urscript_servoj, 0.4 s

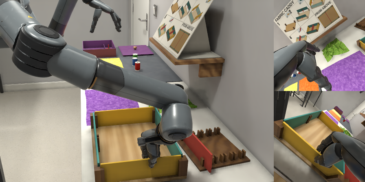R joints 29 67 -49 69 123 -72 -105, 465 -413 894, -2 6 -100, -5 100 6, 6, tips 17 35 123, 24 58 125, 6 56 124, -13 53 122. L joints 13 18 -18 144 7 -115 30, 447 176 1183, 0 0 -100, -100 0 0, 96, tips 17 13 122, 29 -106 123, 6 -107 125, -18 -107 121. Torso joints 817. Base. Camera 231 -1085 1416, 25 89 -38, 96 -27 0
servoj([0.5149, 1.1770, -0.8635, 1.1968, 2.1390, -1.2633, -1.8400]) # right
rq_move(240) # right
set_thumb([0.017, 0.035, 0.123]) # right
set_index([0.024, 0.058, 0.125]) # right
set_middle([0.006, 0.056, 0.124]) # right
set_ring([-0.013, 0.053, 0.122]) # right
servoj([0.2245, 0.3141, -0.3210, 2.5097, 0.1152, -2.0104, 0.5299]) # left
rq_move(0) # left
set_thumb([0.017, 0.013, 0.122]) # left
set_index([0.029, -0.106, 0.123]) # left
set_middle([0.006, -0.107, 0.125]) # left
set_ring([-0.018, -0.107, 0.121]) # left
set_torso([0.817])
set_base([0.000, 0.000, 0.0000])

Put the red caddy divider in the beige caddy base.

servoj([0.5133, 1.1889, -0.8594, 1.2119, 2.1426, -1.2645, -1.8325]) # right
rq_move(209) # right
set_thumb([0.017, 0.030, 0.123]) # right
set_index([0.025, 0.065, 0.125]) # right
set_middle([0.006, 0.063, 0.124]) # right
set_ring([-0.014, 0.063, 0.121]) # right
set_base([0.000, 0.000, 0.0002])
